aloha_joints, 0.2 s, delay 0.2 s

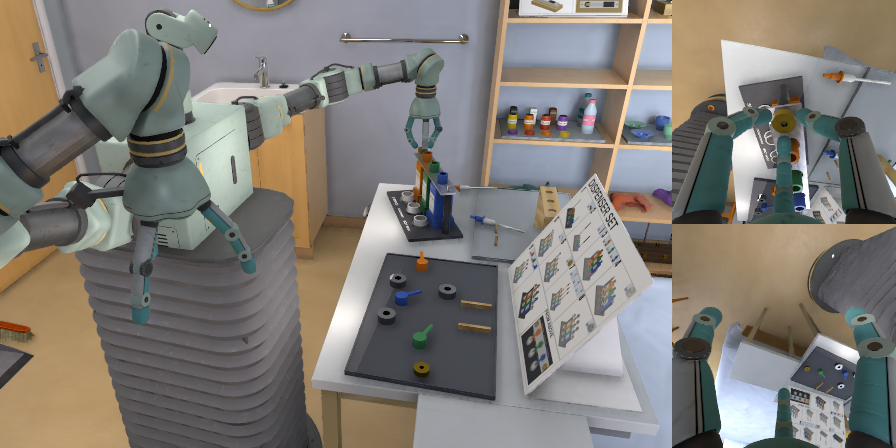R joints 169 73 -126 113 -130 165 57, 278 -417 1176, 0 0 -100, 0 100 0, 142, tips 0 -82 147, 71 41 147, -71 41 147. L joints 97 77 -86 60 -137 125 -16, 406 676 966, 0 -1 -100, 71 70 0, 33, tips 0 25 147, 21 -12 147, -21 -12 146. Torso joints 316. Base. Camera 634 -894 1537, -27 84 -47, 95 30 -2
[1.697, 1.346, -1.503, 1.047, -2.396, 2.174, -0.283, 0.23, 0.000, 0.025, 0.147, 0.021, -0.012, 0.147, -0.021, -0.012, 0.146, 2.942, 1.270, -2.205, 1.969, -2.261, 2.881, 0.992, 1.00, 0.000, -0.082, 0.147, 0.071, 0.041, 0.147, -0.071, 0.041, 0.147, 0.316, 0.000, 0.000, 0.000]

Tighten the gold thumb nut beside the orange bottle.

[1.649, 1.342, -1.438, 1.045, -2.435, 2.198, 0.747, 0.23, 0.000, 0.025, 0.147, 0.021, -0.012, 0.147, -0.021, -0.011, 0.146, 2.940, 1.272, -2.203, 1.971, -2.261, 2.880, 0.994, 1.00, 0.000, -0.082, 0.147, 0.071, 0.041, 0.147, -0.071, 0.041, 0.147, 0.317, 0.000, 0.000, 0.000]
